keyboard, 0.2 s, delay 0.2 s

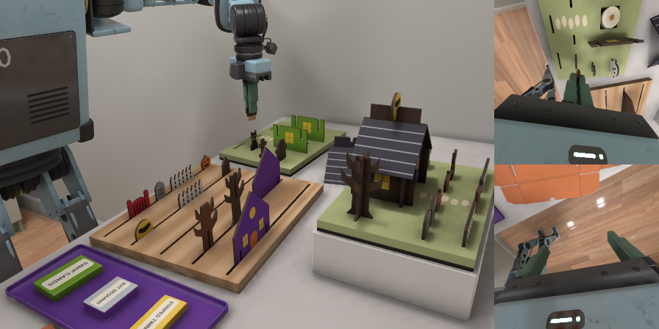R -647 178 353, 0 100 0, -67 0 -74, 110. L -5 302 1057, -1 100 -1, 58 0 -82, 4. Base. Camera 1235, -2 40 92, 100 5 0

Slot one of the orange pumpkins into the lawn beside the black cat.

L> d7 f23 w10 q5 x4
